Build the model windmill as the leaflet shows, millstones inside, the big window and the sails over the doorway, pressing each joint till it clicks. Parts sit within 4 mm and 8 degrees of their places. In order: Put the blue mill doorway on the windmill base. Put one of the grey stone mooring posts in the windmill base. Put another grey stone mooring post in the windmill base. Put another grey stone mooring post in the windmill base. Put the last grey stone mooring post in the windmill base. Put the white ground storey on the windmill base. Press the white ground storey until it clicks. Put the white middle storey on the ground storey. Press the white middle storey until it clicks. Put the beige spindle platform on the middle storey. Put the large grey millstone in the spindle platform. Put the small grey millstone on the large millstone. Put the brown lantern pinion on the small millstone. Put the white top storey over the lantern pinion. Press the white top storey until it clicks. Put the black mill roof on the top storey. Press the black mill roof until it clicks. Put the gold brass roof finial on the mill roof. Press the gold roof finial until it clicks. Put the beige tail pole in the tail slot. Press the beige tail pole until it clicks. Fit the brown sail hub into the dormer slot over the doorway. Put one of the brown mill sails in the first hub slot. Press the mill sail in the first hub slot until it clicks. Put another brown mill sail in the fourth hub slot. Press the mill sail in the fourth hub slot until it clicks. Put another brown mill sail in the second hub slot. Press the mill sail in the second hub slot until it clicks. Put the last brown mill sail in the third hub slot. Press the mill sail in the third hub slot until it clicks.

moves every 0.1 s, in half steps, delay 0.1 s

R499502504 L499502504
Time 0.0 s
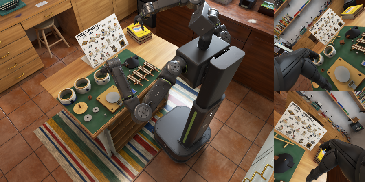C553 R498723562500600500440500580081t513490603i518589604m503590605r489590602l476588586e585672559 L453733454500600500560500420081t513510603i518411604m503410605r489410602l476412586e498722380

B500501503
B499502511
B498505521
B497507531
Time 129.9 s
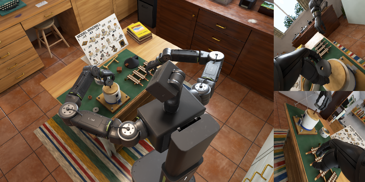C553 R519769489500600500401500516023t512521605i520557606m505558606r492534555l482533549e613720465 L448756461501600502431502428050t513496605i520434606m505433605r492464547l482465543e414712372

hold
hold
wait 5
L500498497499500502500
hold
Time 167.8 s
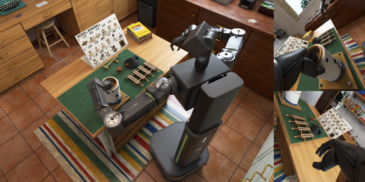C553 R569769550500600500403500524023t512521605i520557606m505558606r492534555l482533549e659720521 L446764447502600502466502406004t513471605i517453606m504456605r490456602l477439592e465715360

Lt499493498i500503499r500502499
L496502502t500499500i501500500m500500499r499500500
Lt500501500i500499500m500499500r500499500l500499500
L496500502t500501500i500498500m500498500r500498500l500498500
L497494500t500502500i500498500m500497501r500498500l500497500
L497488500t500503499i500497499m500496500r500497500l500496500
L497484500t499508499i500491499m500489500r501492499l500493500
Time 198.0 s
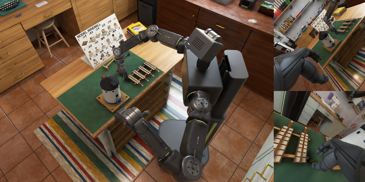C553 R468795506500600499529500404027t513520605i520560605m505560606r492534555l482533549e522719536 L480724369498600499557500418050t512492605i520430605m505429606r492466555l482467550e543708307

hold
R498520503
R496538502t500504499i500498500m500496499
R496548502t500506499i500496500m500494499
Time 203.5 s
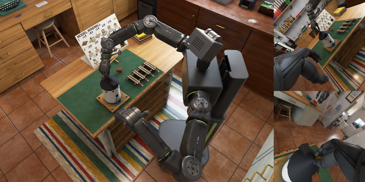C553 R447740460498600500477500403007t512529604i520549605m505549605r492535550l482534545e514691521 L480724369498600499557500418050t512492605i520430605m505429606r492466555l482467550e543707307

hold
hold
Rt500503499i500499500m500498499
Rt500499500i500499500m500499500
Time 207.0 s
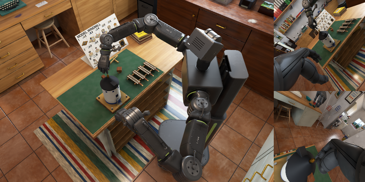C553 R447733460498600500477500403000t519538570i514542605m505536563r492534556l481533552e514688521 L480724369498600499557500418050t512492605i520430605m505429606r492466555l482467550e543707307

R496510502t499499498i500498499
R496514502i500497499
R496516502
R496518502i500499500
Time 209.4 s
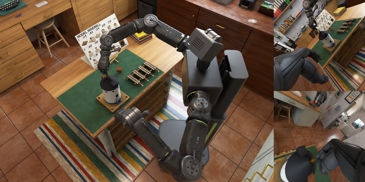C553 R446733460498600500477499403000t518537567i513552607m505537563r491534556l481533550e514689520 L479724369499600499557500418050t512492604i520430605m505429606r492466555l482467550e542708307

Ri501491499
Ri501490498
R495502503i501495499
Ri501495499
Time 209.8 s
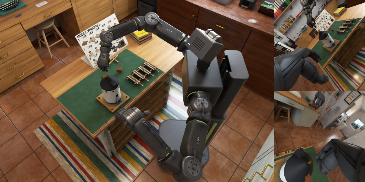C553 R447728460497600500477499403000t518537567i514543605m505537563r491534556l481533550e515686520 L480724369498600499557500418050t512492604i520430605m505429606r492466555l482467550e543708307

hold
hold
hold
R498502503
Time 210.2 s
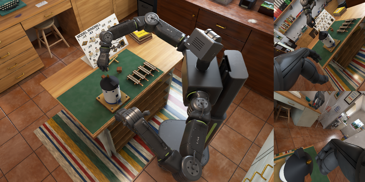C553 R447728460497600500477499403000t518537567i515540605m505537563r491534556l481533550e515686520 L480724369498600499557500418050t512492605i520430605m505429606r492466555l482467550e543708307

hold
R498502503
R498502503
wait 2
Rt500500502i500503501
Rt499499514i499515503m500501509
Rt497484532i501531504m499510528
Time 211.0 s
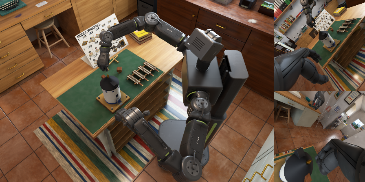C553 R447728460497600500477499403000t518537569i515542605m505537563r491534556l481533550e515686520 L480724369498600499557500418050t512492604i520430605m505429606r492466555l482467550e543708307

Rt496465534i502538500m499535539
Rt496456521i504533497m500547531l501500500
Rt498469506i505521496m501540515
Rt499483498m501523502
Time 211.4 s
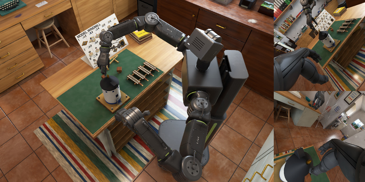C553 R447728460497600500477499403066t513500606i517581607m504574605r491534556l482533550e515686520 L480724369498600499557500418050t512492604i520430605m505429606r492466555l482467550e543708307

hold
hold
R496514517497510500500t500508501i500494501m500495500
R495526532496520499500t500511501i500488501m500488500
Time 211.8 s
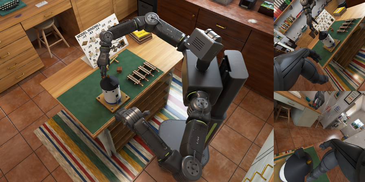C553 R447728460497600500476499403081t513490603i520589604m505589605r491534556l482533550e515686520 L480724369498600499557500418050t512492604i520430605m505429606r492466555l482467550e543708307

R499540550493530499500t500512501i500488501m500488500
R504548562493538499500t500511500i500489500m500488500
R511554570493544499500t500511500i500489500m500488500
R519556572491546498500t500511500i500490500m500488500
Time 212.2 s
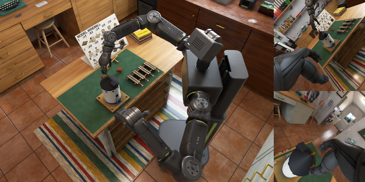C553 R448734469497600497459496409056t513505605i520573606m505574605r491534556l482533550e519687527 L480724369498600499557500418050t512492605i520430605m505429606r492466555l482467550e543708307

R525556571491546498500t500511500i500489500m500488500
R531556571492544497500t500510500i500490500m500493500
R535556571492544497500t500503500i500494500m500495500e559504555
R537558573492546497500t500504500i500496500m500496500e560516556
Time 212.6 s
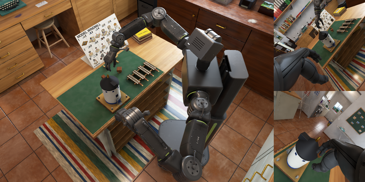C553 R453743480496600493436493424030t513518605i520560606m505561605r491534556l482533550e529689538 L480724369498600499557500418050t512492604i520430605m505429606r492466555l482467550e543708307

R538558571492546497500t500504499i500496499m500497499l500500499e560524553
R538558571494546495500t501515496i499492498m500493498r500500498l500500498e563528550
R535558571494544495500t500501500i500501500m501500500r501500500l500501500e559534545
R531558573494544495500i500503501r500500501l500500501e559542542
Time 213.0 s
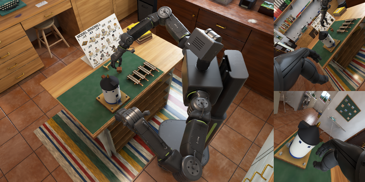C553 R460753492496599490417491445015t513527603i519554604m505555604r492534555l482533549e539694548 L480724369499600499557500418050t512492604i520430605m505429606r492466555l482467550e543708307

R525560574494546495500m500503501r500500501e557546538
R521562576494546495500e552548531
R513562577497546495500e543542524
R504562578497546495500
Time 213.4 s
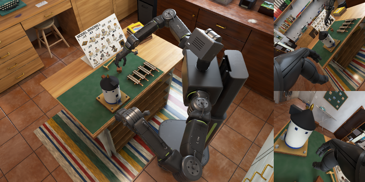C553 R465763504495599487405492470024t513521605i520558606m505558605r492534556l482533550e549702555 L480724369498600499557500418050t512492605i520430605m505429606r492466555l482467550e543708307

R494562577497546495500
R486564578497546495500
R473564578497546495500
R462564580498548496500
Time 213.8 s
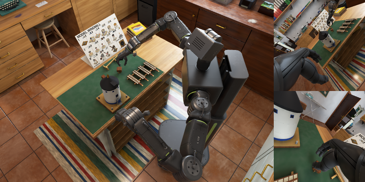C553 R464773517495599486400494497024t513521605i520558606m505558605r492534556l482533550e553707557 L480724369498600499557500418050t512492605i520430605m505429606r492466555l482467550e543708307

R445564579498548496500
R432562579498546496500
R416560576498546496500e426514464
R403558574501544496500e416516451
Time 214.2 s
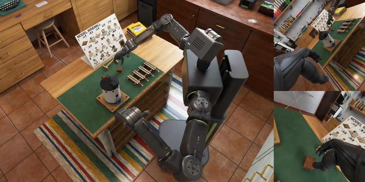C553 R455783531494599486403497524024t513521605i520558606m505558605r492534556l482533550e546711554 L480724369498600499557500418050t512492604i520430605m505429606r492466555l482467550e543708307

R395554567501542496500e406522438
R393546560502538497500
R407536549501530498500
R426528535501522498500
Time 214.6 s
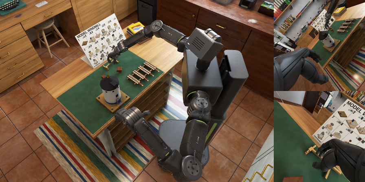C553 R439792542493599487412500547024t513521605i520558606m505558605r492534556l482533550e530716544 L480724369498600499557500418050t512492605i520430605m505429606r492466555l482467550e543708307

R451518523
R473510512502506501500
hold
hold
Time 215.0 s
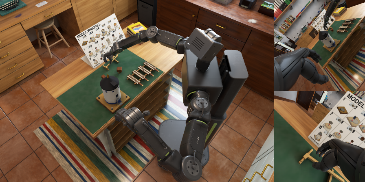C553 R432794545493599488415500553024t513521605i520558606m505558605r492534556l482533550e522721536 L480724369498600499557500418050t512492604i520430605m505429606r492466555l482467550e543708307

hold
hold
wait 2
R492520504
R489534504500500497500t500504500i500496500m500497500
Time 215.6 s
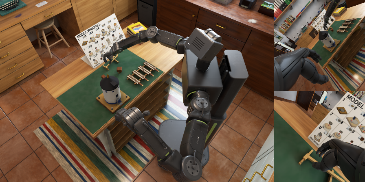C553 R432794545492599488415500553024t513521605i520558606m505558605r492534556l482533550e522721536 L480724369498600499557500418050t512492604i520430605m505429606r492466555l482467550e543708307

R489544504t500506500i500493500m500495500
R490542503t500506500m500495500
R492530504t500505500i500493500m500495500
Rt500505500i500493500m500495500
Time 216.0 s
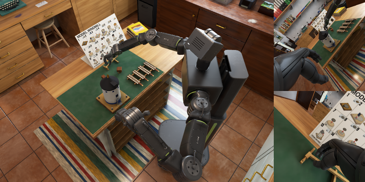C553 R431799545493599488415501553014t513526605i520552606m505553605r492534556l482533550e520726533 L480724369498600499557500418050t512492605i520430605m505429606r492466555l482467550e543708307

R493510505t500505500i500493499m500495500
Rt500505500i500493499m500495500
Rt500500499i500498499m500495500
Rt500504499i499497499m500499500
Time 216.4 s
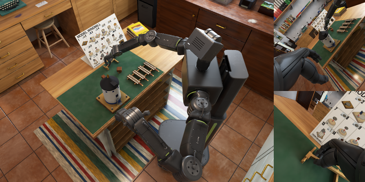C553 R431801545493599488415500553005t513529605i520546606m505548606r492534556l482533550e520727532 L480724369498600499557500418050t512492605i520430605m505429606r492466555l482467550e543708307

Rt501510497i499495498m500498498r500500498l501500498
hold
Rr500500497l501500498
Rt501508498l500500498
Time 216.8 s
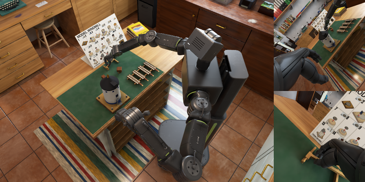C553 R431801545493599488415500553004t513530605i521546606m505548605r492534554l482533549e520727532 L480724369498600499557500418050t512492604i520430605m505429606r492466555l482467550e543708307

hold
Rr500500498l500500498
hold
hold
R493508505
Rr500501499l500501499
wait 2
R493482505 L488504528503504500500t500495500i499506500m500505500
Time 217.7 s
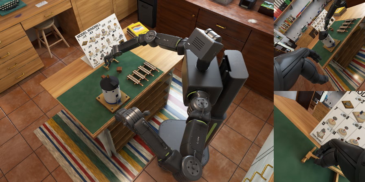C553 R431801545493599488415500553004t513530605i521546606m505548605r492534550l482533546e520727532 L480724369498600499557500418050t512492605i520430605m505429606r492466555l482467550e543708307

R493456505499498502500 L476508555506508502500
R493446505488498508500 L463510588509512502500t500495500m500505500
R495452503478496515500e529462541 L455510610510514503500t500499500i500501500m500501499
R494460498468496521500e536478541 L451508625510516503500t501488498i500505499m500506498r500500499l500500499
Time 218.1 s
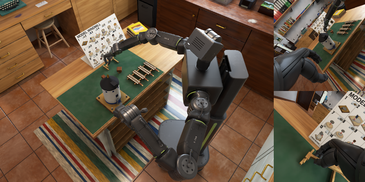C553 R431795545492599487415500553004t513530605i521546606m505548605r492534550l482534545e522723535 L477725376498600502554502416041t512487605i520435605m505434606r492466555l482467550e537708309

R492462494464496525500e542488541 L448508630510514503500t500499500i500501500m500502500r500500501l501500500
R490462487462498528500e541496538 L446506631508512503500t501493499i500504500m500504500r500500499
R491464480462498528500e535500533 L446506631508510503500t500504501i500498501m500499501r500500501l500500501
R488464473460498527500 L448504633506508502500
